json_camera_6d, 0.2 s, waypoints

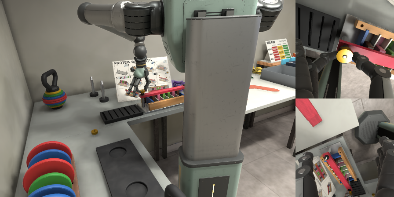R 367 -204 1169, 5 92 40, 10 39 -91, 126, tips 0 -76 145, 23 74 147, 0 74 147, -23 74 147. L -33 -51 1187, 5 92 39, 78 -28 56, 25, tips 0 22 144, 23 -87 141, 0 -20 146, -23 -78 145. Base. Camera 548, -4 -92 -39
{"right": {"position": [0.367, -0.204, 1.169], "rotation": [0.994, -0.081, 0.073, 0.099, 0.391, -0.915], "gripper": 0.126, "thumb": [0.000, -0.076, 0.145], "index": [0.023, 0.074, 0.147], "middle": [0.000, 0.074, 0.147], "ring": [-0.023, 0.074, 0.147]}, "left": {"position": [-0.033, -0.051, 1.187], "rotation": [-0.623, -0.280, 0.730, 0.781, -0.279, 0.559], "gripper": 0.025, "thumb": [0.000, 0.022, 0.144], "index": [0.023, -0.087, 0.141], "middle": [0.000, -0.020, 0.146], "ring": [-0.023, -0.078, 0.145]}, "base": [0.000, 0.000, 0.000]}

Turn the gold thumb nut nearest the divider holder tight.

{"right": {"position": [0.366, -0.204, 1.169], "rotation": [0.994, -0.080, 0.073, 0.099, 0.391, -0.915], "gripper": 0.126, "thumb": [0.000, -0.075, 0.145], "index": [0.023, 0.074, 0.147], "middle": [0.000, 0.073, 0.147], "ring": [-0.023, 0.073, 0.147]}, "left": {"position": [-0.033, -0.052, 1.187], "rotation": [-0.202, -0.377, 0.904, 0.978, -0.122, 0.168], "gripper": 0.010, "thumb": [0.000, 0.001, 0.135], "index": [0.023, -0.089, 0.140], "middle": [0.000, 0.012, 0.130], "ring": [-0.023, -0.078, 0.145]}, "base": [0.000, 0.000, 0.000]}
